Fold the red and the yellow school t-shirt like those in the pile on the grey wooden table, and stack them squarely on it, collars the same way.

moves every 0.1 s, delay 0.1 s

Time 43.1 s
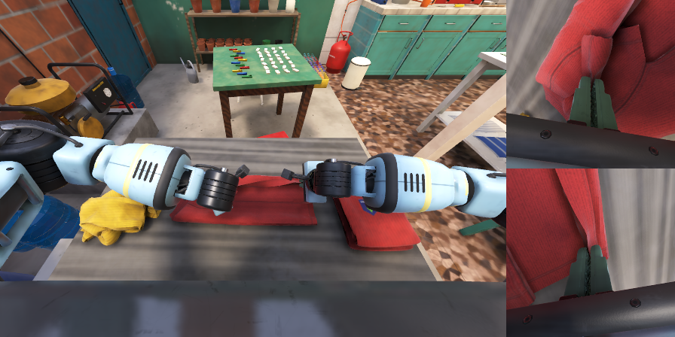C552 R541618330500584555500445584003e614558278 L467616317472583548542555428003e409550296 E500552

hold
L499500500501500500500
hold
hold
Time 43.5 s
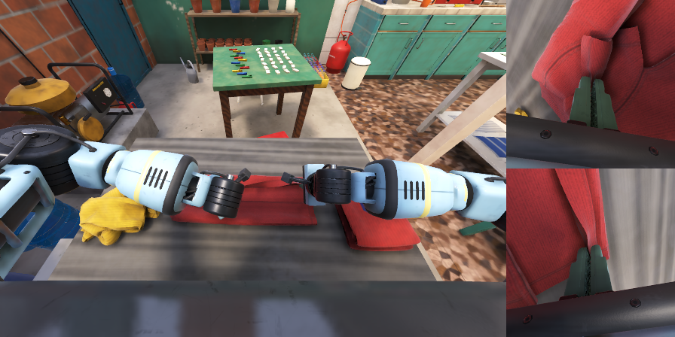C552 R541618330500582557500443582003e614558278 L467618317470582549543558430003e409550296 E500552

hold
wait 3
L500500498
R500500500500500500511 L500500495500500500511e502497501
R500499501 L499499497
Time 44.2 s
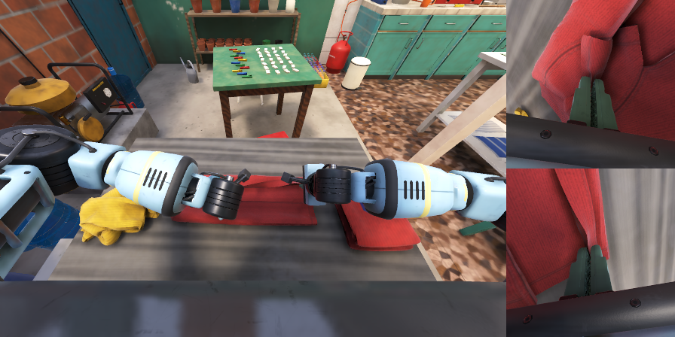C552 R541618330500582557500443582006e614558278 L466618316470582549543557430006e410550297 E500552

R500497504501500500521 L498497502500500500521
R500496506 L497496505
R500496506500500500513 L497496506500499500513
R500496506 L497496505
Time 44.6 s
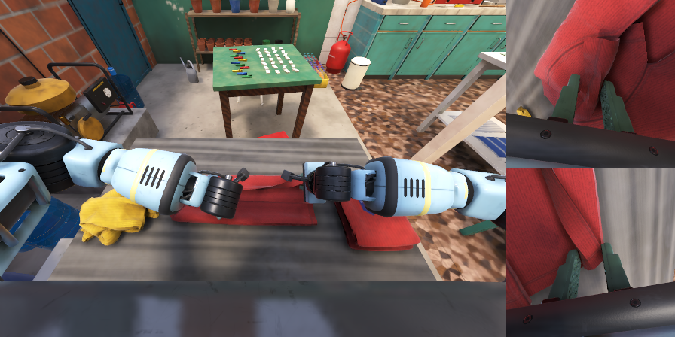C552 R541617332500582557500443582040e613557279 L465616317469582549543557430040e409548296 E500552

R500497505 L497496505499500500500
R500498503498500500500 L497497505498500499500
R500499501496500500500 L498500505496500497500
R500500499494500500500 L497502506493500495500
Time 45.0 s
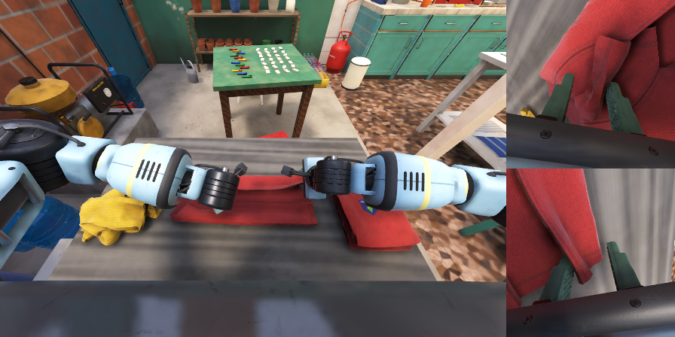C552 R541616334500584555500445584040e613556279 L464615319471584546544554429040e406547296 E500552

R500501498491500500500e498492504 L497503506490500493500
R500501497489500500500 L498503505487500492500
R500501497489500500500 L499503503486500492500
R500501496488500500500 L500503500486500491500
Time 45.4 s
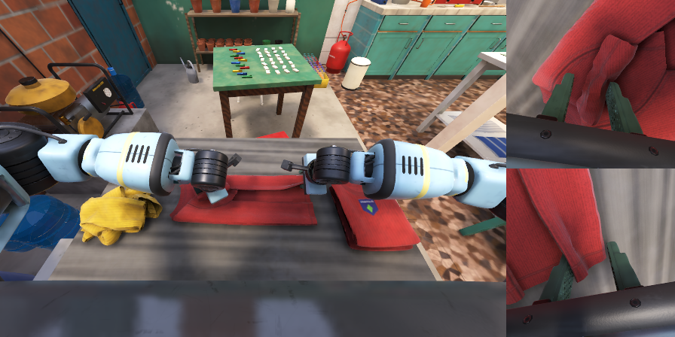C552 R541616332500591542500458591040e612554281 L463617321480593530549536421040e400547293 E500552

R501500496488500500500 L501502498486500491500
R500500495487500500500 L501502498487499491500
R500501494486500500500 L503501496488499492500
R501502489485500500500 L506502491490500494500
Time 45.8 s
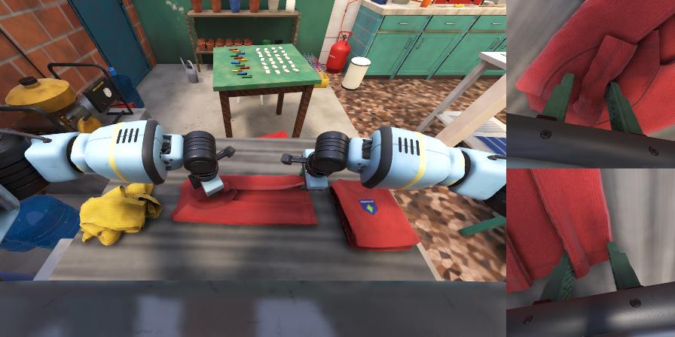C552 R541617330500597523500477597040e610552283 L464617320493599511553513416040e396548291 E500552

R501502484485500500500 L508502487492500495500
R501501480486500499500 L510501484493500496500
R500500480488501499500 L511500482495500496500e502500501
R500499481492503500500 L513500479497500498500
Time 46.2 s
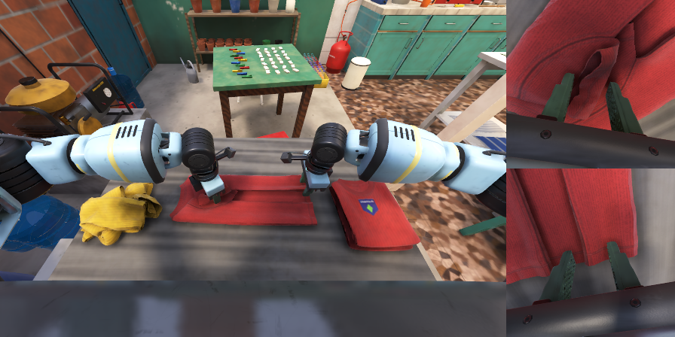C552 R541617322500600503500497600040e608552284 L468618314499600501553501415040e396550291 E500552

R500498483497504500500e505497497 L515500477
R501497483500504500500 L516500475
R500497483500505500500 L516500475
R500496483499506500500 L514499477
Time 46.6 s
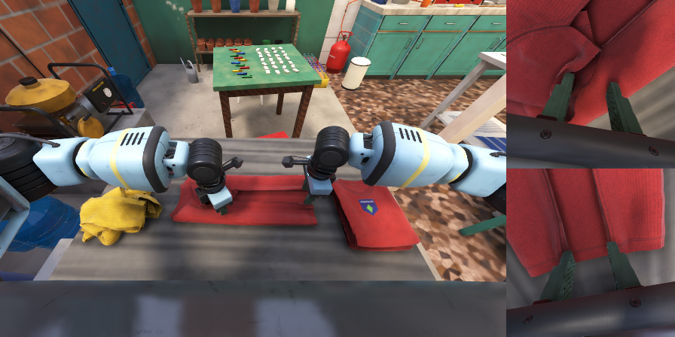C552 R541616315500600501507500600040e611552283 L474618303499600500553500415040e399551292 E500552

R500493484500507500500 L513497480
R501489485500509500500 L511490483
R500485485500510500500 L510483485
R500482486500510500500 L509478487
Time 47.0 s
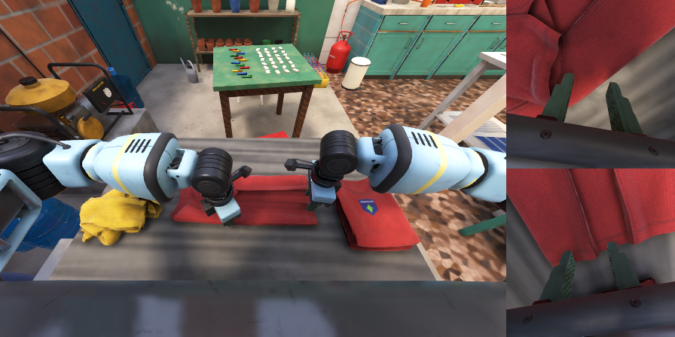C552 R541612308500600501519499598040e613551281 L479614296499600500553500415040e403550294 E500552

R500483488500509500500 L507477489
R500486491499507500500 L505481493
R500490494499505500500 L503487496
R500495497 L502494498
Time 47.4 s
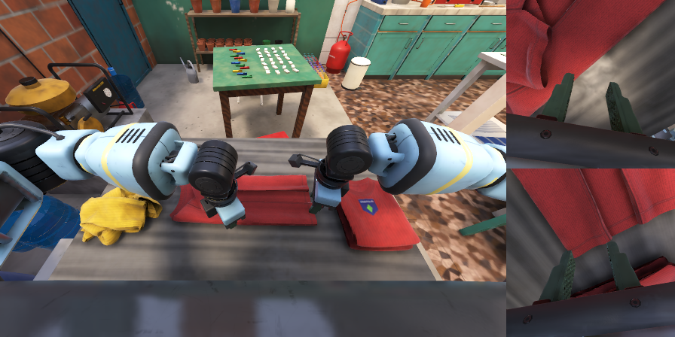C552 R541605304500600500530500595040e615549280 L482606292499600500553500415040e405547295 E500552

R500499499500501500500 L501498499
hold
hold
hold
B500495500
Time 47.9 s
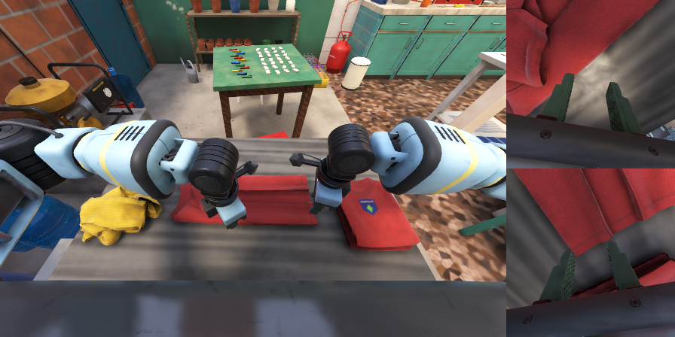C552 R541605304500600500531500595040e615548280 L482605292499600499553500415040e405547295 E500552

B500487500
L501500500 B500480500
B500478500
B500482500
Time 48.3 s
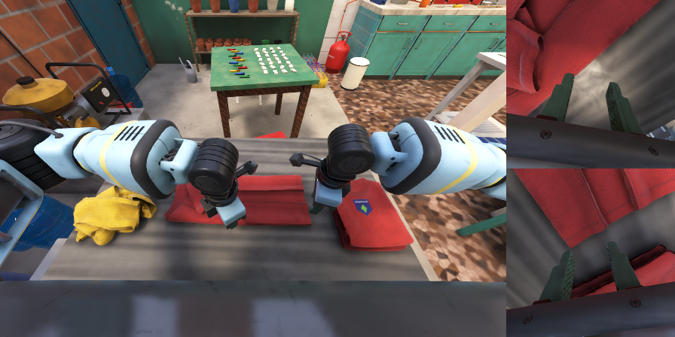C552 R541605304500600500531500595040e614549280 L482605292499600499553500415040e405547295 E500552

hold
hold
hold
R499500499501502500500 L499500504500498500500 B500499500
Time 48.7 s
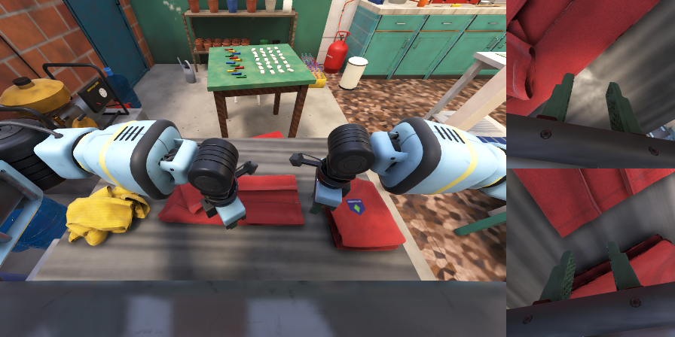C552 R541605304500600500531500595040e615549280 L482605292499600499553500415040e406547295 E500552

R501500499501505501500 L502500508500496500500
R502500498502509501500 L503500513501493500500
R499500497502512501500 L502500517501491499500
R497500496503514501500 L502500520501489499500
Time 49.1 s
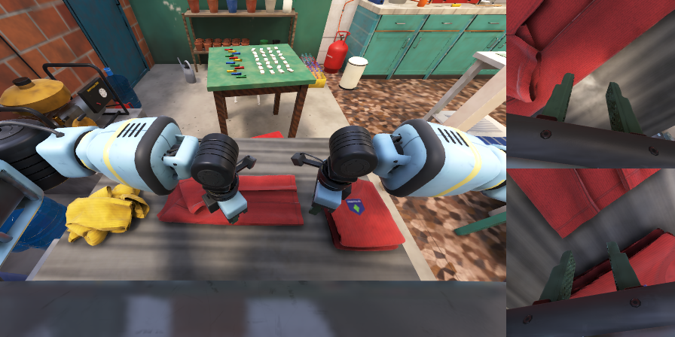C552 R541605303499600503542498591040e615549279 L482605297500600500561500421040e405547295 E500552

R498500496503516501500 L505500522501488500500
R499500496504517501500 L508500523502487500500
R499500497504517501500 L509500522502487499500
R498500497504516502500 L509500521502487499500
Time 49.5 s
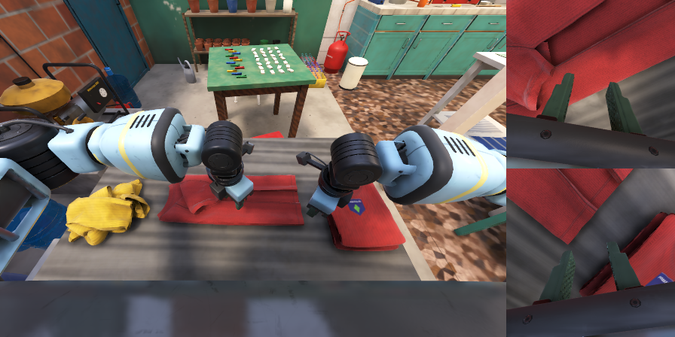C552 R540605302499600509563494577040e616550278 L485605307500600502575501434040e408547297 E500552

R498500497503516502500 L511499520502488499500
R498501497503516501500 L512499520501488499500
R497501497503516501497e498502502 L513500519501487500497
R497500497503516502497 L513501519502487500500
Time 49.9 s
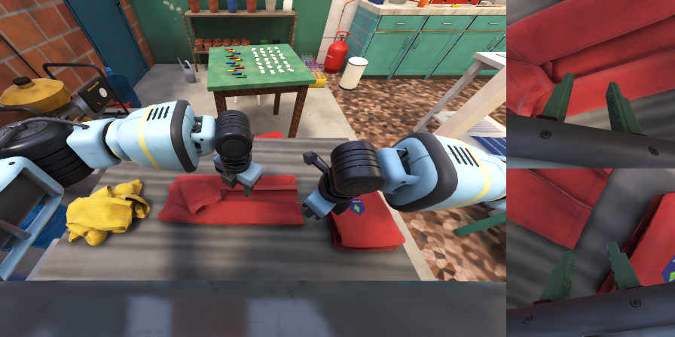C552 R539605300499599515580492560037e616552278 L490605315500600504586502449037e414548298 E500552

R497500498504516502500 L515500518502487499500e517497504
R496501497504516502500 L519500518501487499500
R495502497504516503500 L523501518501487499500
R494503498504516504500 L529503519502487499500
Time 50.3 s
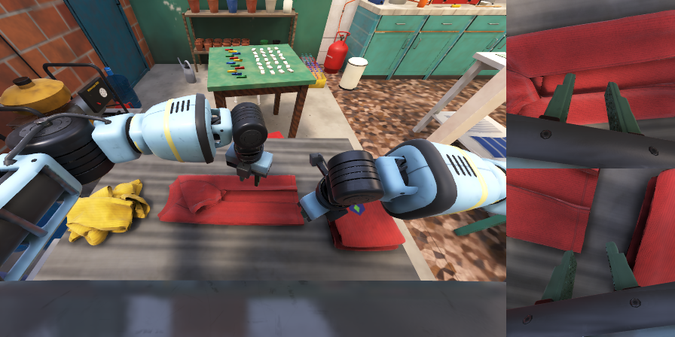C552 R538606299500598521592492538037e614554279 L498606323500600505594501467037e424548300 E500552

R492504498504515504500 L534504519502487499500
R491505498504515504500 L537505517502487499500
R491507499504516504500e491508505 L538506515502486499500
R490508499504516504500 L537507511501486498500
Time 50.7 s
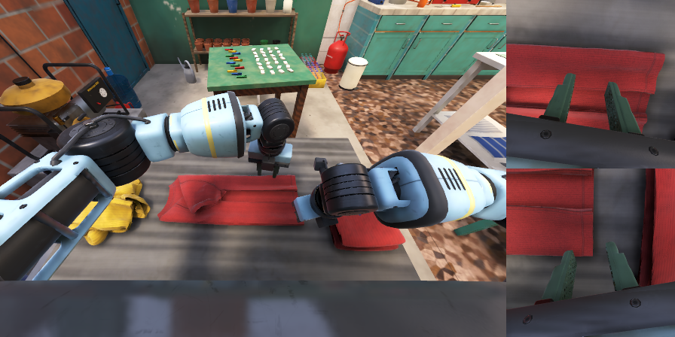C552 R534608299500596527599496515037e611558280 L514608331500600508599501486037e441549300 E500552

R490509499504515504500 L534509508501487498500e538502495
R491511500503510503500 L528513505501492499500
R492514501 L523517502501496500500
R493514500 L516517500501499500500
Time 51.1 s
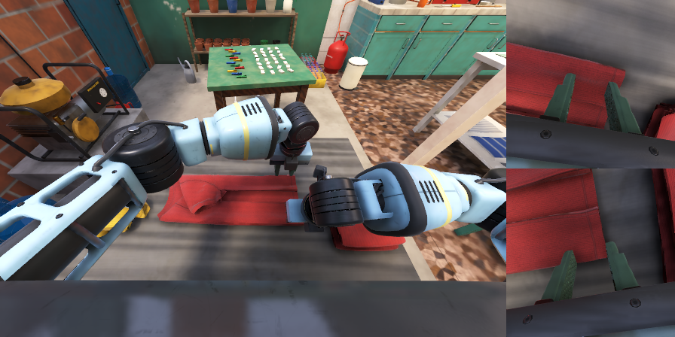C552 R530613299500595531600500500037e607563282 L526613333500600508600500500037e456551297 E500552

R495511500500500500500 L510513500
R497506500 L504507500
hold
R500500500
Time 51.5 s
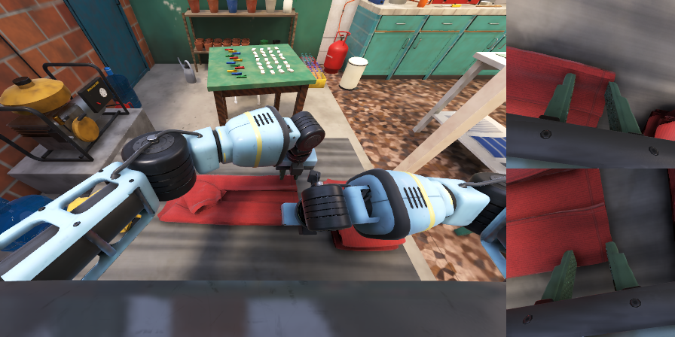C552 R529616299500595531600500500037e606565282 L529617333500600509600500500037e459553296 E500552

L500500500
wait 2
R500502501 L500503500
R499504502 L499505500
R499505502 L498506500
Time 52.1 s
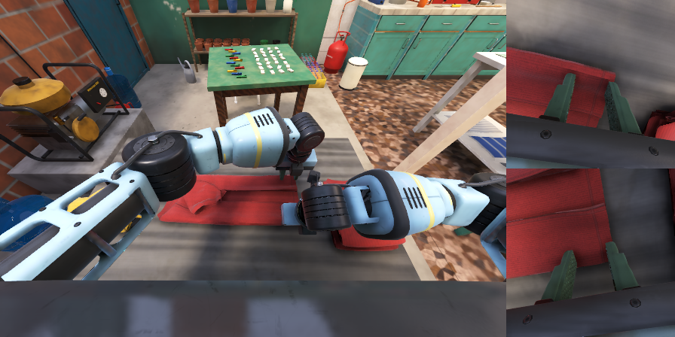C552 R529617299500595531600500500037e606565282 L529618333500600509600500500037e459554296 E500552

R499505502 L498505500
R500505501 L499506500
R500505501 L499505500
L500503499
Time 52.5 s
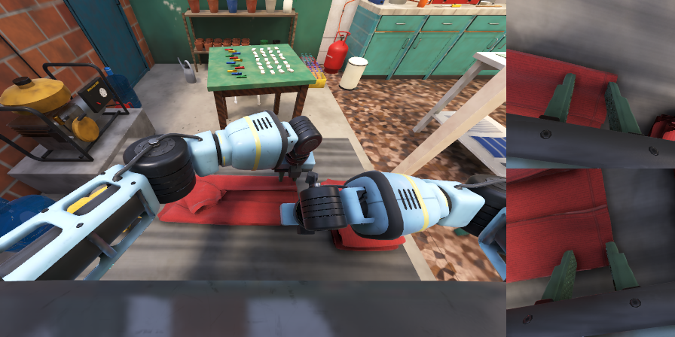C552 R528619300500595531600500500037e606566281 L528620333500600509600500500037e458555296 E500552

hold
L500501500
hold
L500500500
R500501500
R500502501 L500501500
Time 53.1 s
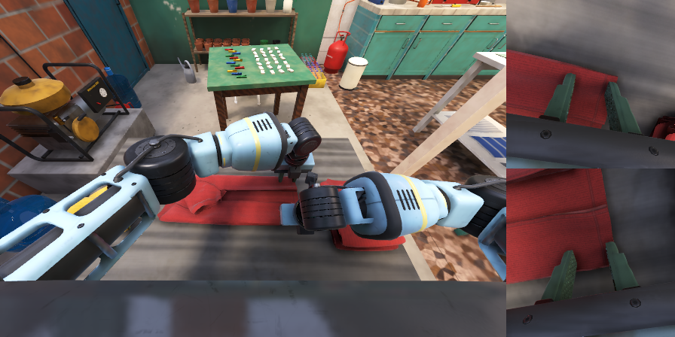C552 R528619300500595531600500500037e606566281 L528620332500600509600500500037e458555296 E500552

R500503501 L500503500
R500503501 L500504500
R500503501 L500504500
L500504501
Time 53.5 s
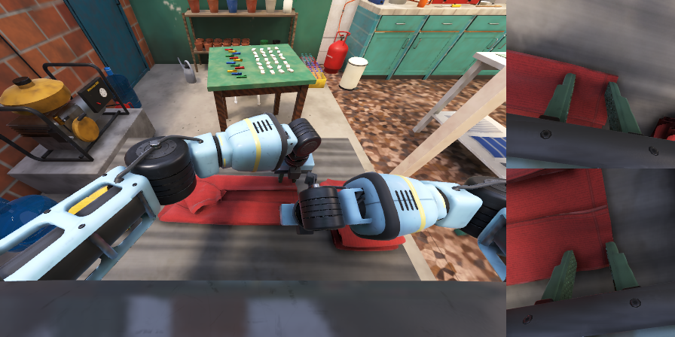C552 R528620300500595531600500500037e606567281 L528621333501600509600500500037e459556296 E500552

R500502501 L500504501
R500503501
R499503501500500500493 L499503500500499500493
R498502501 L498504500
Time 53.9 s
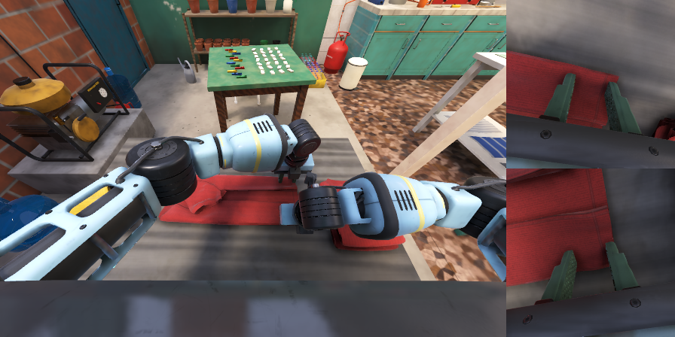C552 R528620301500595531600500500037e605567282 L528622333501600509600499500037e459556296 E500552

R497503501500500500490 L497504501500500501490
R497503500 L496503501500500501493
R497503500500500500490 L495504501500500500490
R496503500500500500490 L495504501
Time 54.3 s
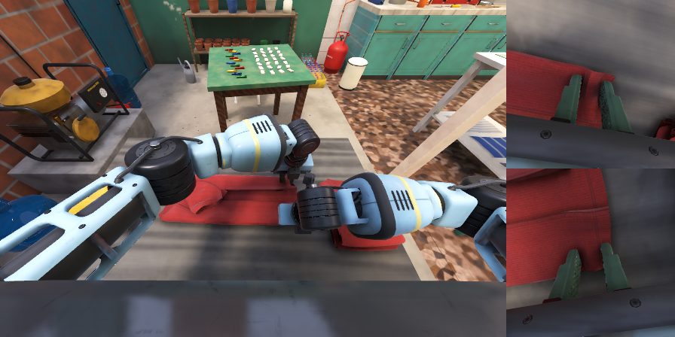C552 R527620301500595531600500500019e604567282 L527622333500600509600500500018e457556296 E500552

R496503500500500500495 L495504501500500501494
R496503500 L494504501
R497503501499500500496 L494504501500500501495
R497503501 L494504501
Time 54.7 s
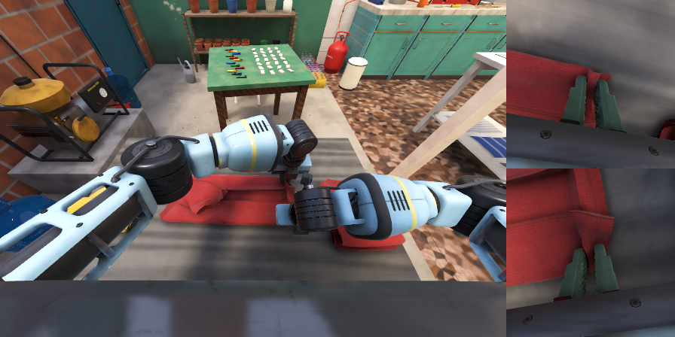C552 R526620301500595532600500500007e602568283 L526622333500600509600500500008e455557297 E500552

R497503500
R498503500 L497504501
hold
hold
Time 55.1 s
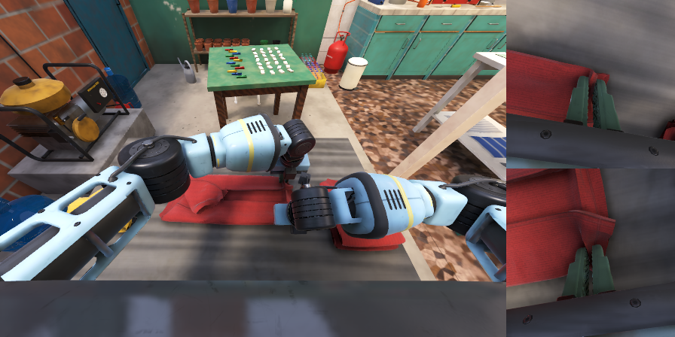C552 R525620301501595531600499500007e602568283 L525622333501600509600500500008e455557297 E500552

hold
hold
R499504500
hold
hold
hold
R500503500
hold
hold
hold
hold
R499504501
hold
R500503500
L498505501
hold
L498504500
R500504500
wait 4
R500503500
hold
hold
hold
R500504500
hold
L498505501
hold
L498504501
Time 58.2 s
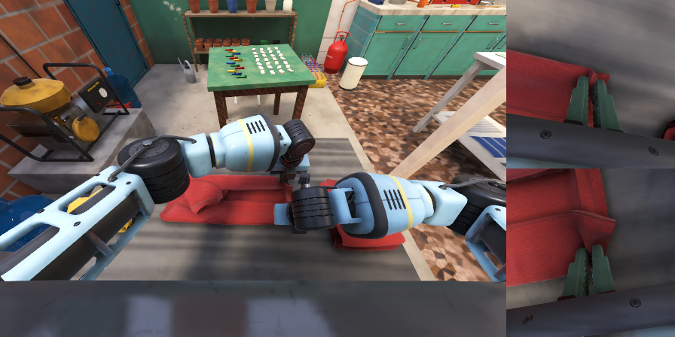C552 R525620301500595531600500500007e602568283 L525622333501600509600500500008e455557297 E500552

R500503500
hold
hold
R500504500
hold
hold
hold
hold
hold
L498505501
R500503500
L498504501
hold
R500504500
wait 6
R499499500 L498499500
R499494500499499501500 L497494500
R498488500499499501495 L497487501
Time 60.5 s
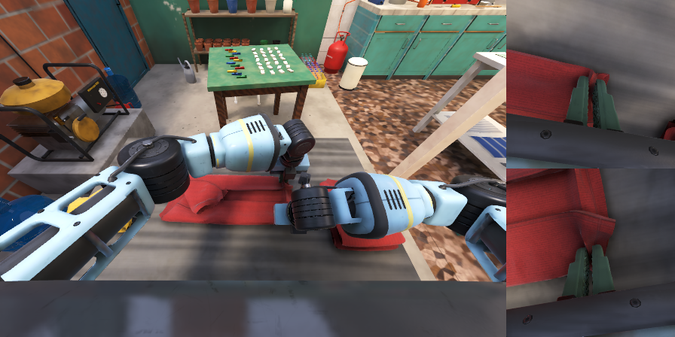C552 R525620300500595531600500500006e602568283 L525621332500600509600500500007e454556297 E500552

R497482500500500500500 L496482500499500500500
R495478500 L494478500
R492477500 L492476500
R489476501 L489476500
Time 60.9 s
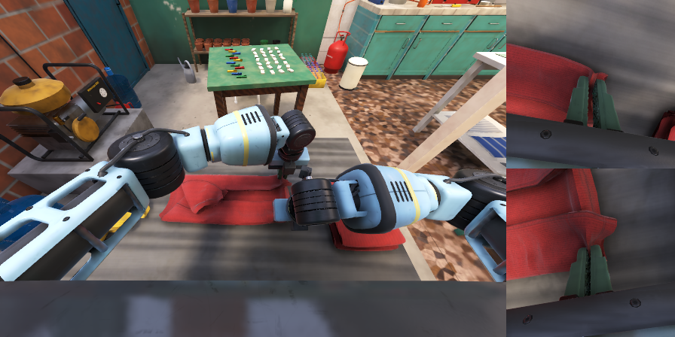C552 R523612300500595531600500500003e599564286 L522613333500600508600500500007e451552298 E500552

R486476501 L486476500
R482476501e479483516 L481475500e480485505
R478477500e476473519 L478475500
R475477500e473470518 L474476500
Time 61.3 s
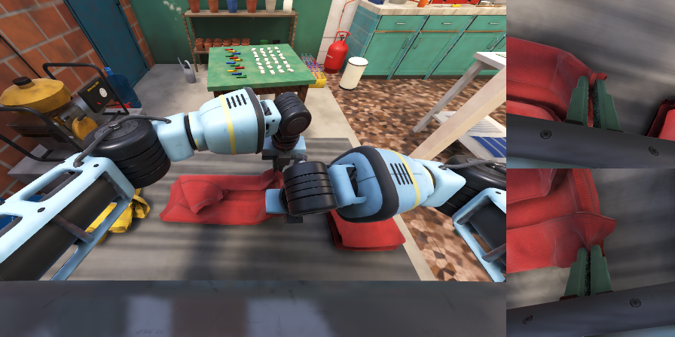C552 R516601301500595531600500500003e591557293 L515602333500600509600500500007e442546301 E500552

R472479500e470470516 L472479500
R471482500e468476513 L470481500
R471484500e470477511 L470484500
R473487500e472478508 L473487500
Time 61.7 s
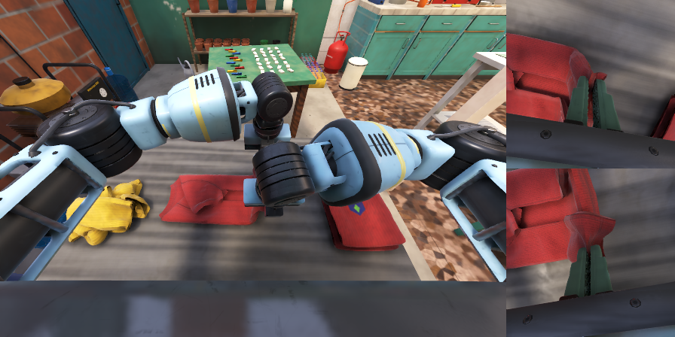C552 R504592300499595530600500500003e578546299 L503593333500600508600500500007e430542301 E500552

R477491500e476484505 L477491499
R487496500 L487495500
hold
L501500500
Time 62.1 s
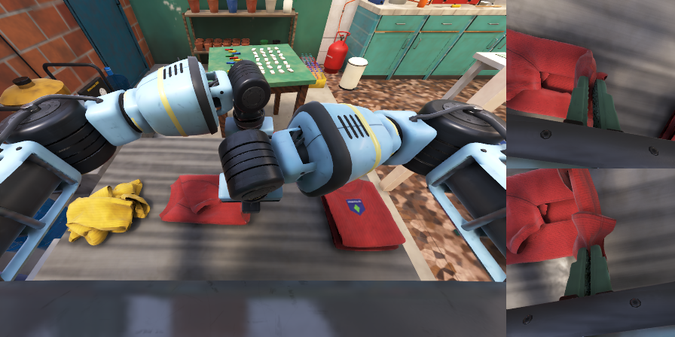C552 R496589300499595530600500501003e572542300 L496590333500600508600500500007e424541301 E500552

hold
hold
B500501500
R500500500 B500505500
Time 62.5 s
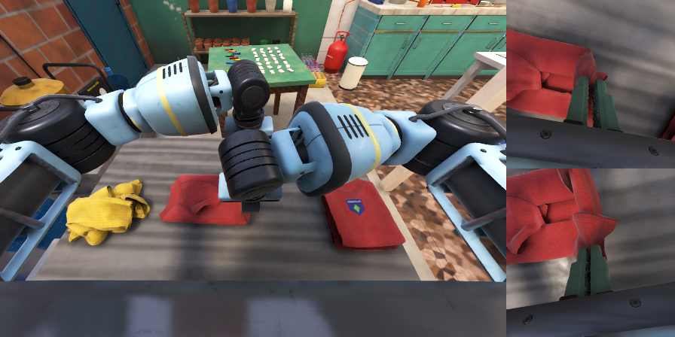C552 R496589300499595530600501501003e572542300 L496590333500600508600500500007e424541301 E500552

B500512500
B500519500
R497500500500501499500 B500525500
B500529500
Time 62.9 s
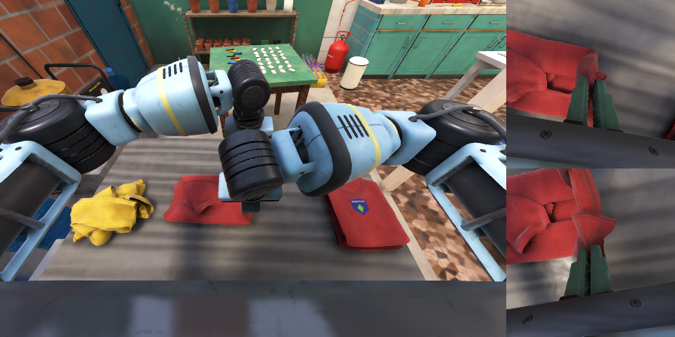C552 R496589300499595530600501501003e570542300 L496590333500600508600500500007e422541301 E500552

B500532500
B500534500
B499534499
R500500500 B499531499
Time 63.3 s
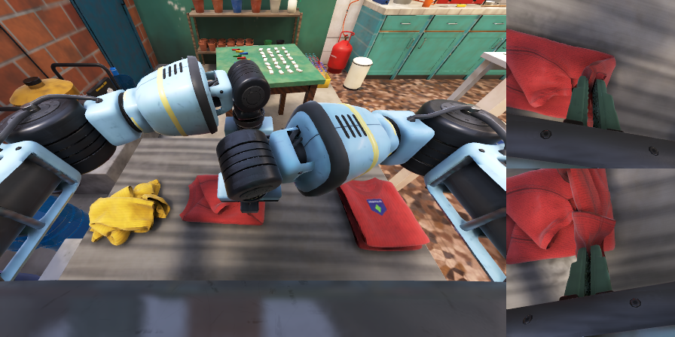C552 R496589300500595530600500500003e569542300 L496590333500600508600500500007e422541301 E500552

B500526500
B500521500
B500515500
B500509500
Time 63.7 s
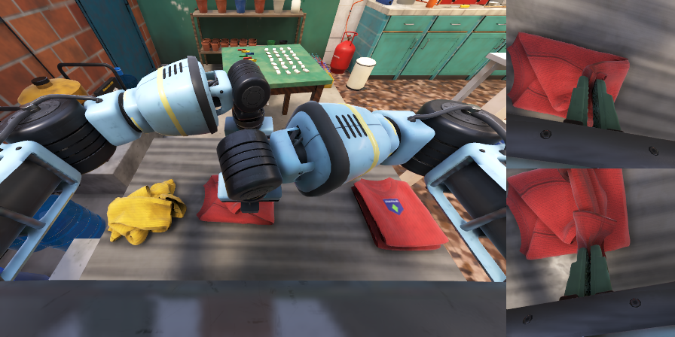C552 R496589300500595530600500500003e571542300 L496590333500600508600500500007e423541300 E500552

hold
hold
hold
hold
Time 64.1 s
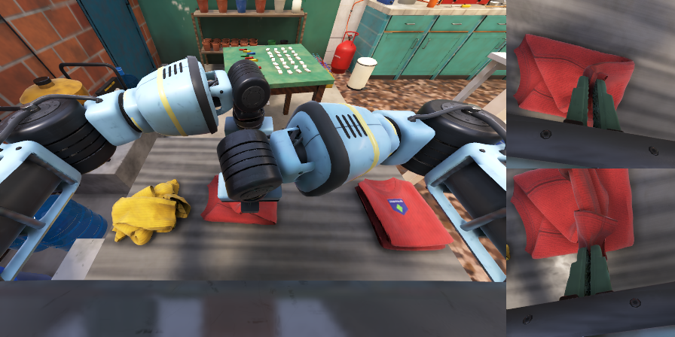C552 R496589300500595530600500500003e571542300 L496590333500600508600500500007e424541301 E500552

hold
hold
R490499500501501498500 L490497500500500498500
R479498501501501495500e469486503 L480496499501500495500
